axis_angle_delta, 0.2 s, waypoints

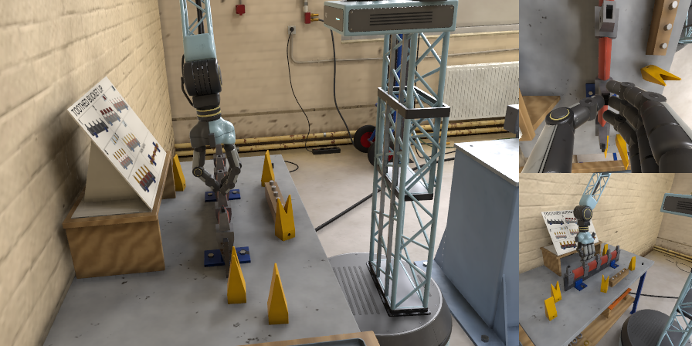R 521 392 189, -8 0 -100, -99 -7 8, 5, tips 0 -14 176, 30 9 177, 0 14 178, -30 6 177. Camera 425 1503 660, -1 -93 -37, -100 2 -4

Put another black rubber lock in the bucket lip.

position: 0.0 0.0 -0.1; gripper: 0.0; thumb: 0.0 0.2 -0.1; index: 0.0 0.0 0.0; middle: 0.0 -0.3 -0.1; ring: 0.0 0.0 0.0
